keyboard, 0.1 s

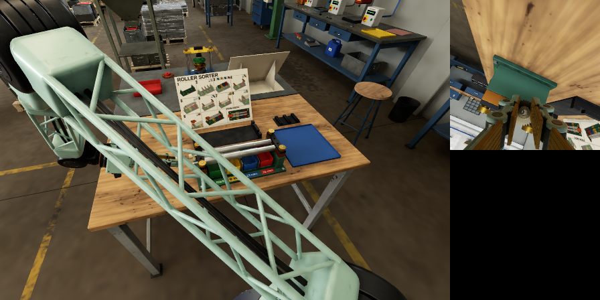R -226 632 565, 87 42 27, -40 25 88, 20. Base. Head -15 45. Camera 738, 0 71 71, 100 0 0

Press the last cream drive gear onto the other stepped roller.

> d5 f2 s8 i4 e2 x20
